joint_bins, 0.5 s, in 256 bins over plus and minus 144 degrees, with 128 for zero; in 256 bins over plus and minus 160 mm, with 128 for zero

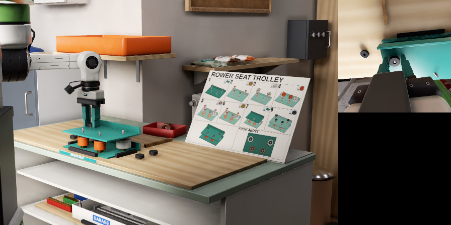R joints -25 85 90 98 -85 -90 -30, 750 -199 88, 0 0 -100, -68 -73 0, 35. Torso joints 427. Base. Camera -1092 -309 449, 98 -9 -17, -9 -100 0

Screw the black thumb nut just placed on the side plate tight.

128 128 128 128 128 128 105 40 128 128 128 128
